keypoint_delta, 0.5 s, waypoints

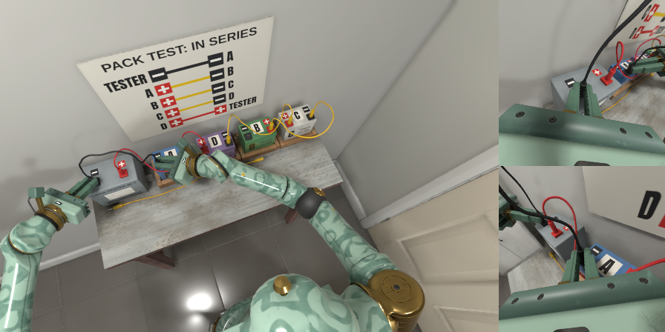R -238 787 348, -88 42 23, 26 0 97, 11. L -423 774 279, 31 42 85, 94 0 -34, 10. Base. Camera 922, 3 92 40, 100 -4 0

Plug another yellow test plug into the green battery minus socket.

R505495499497504483505504516 L498496496519502492485502505 B500500500
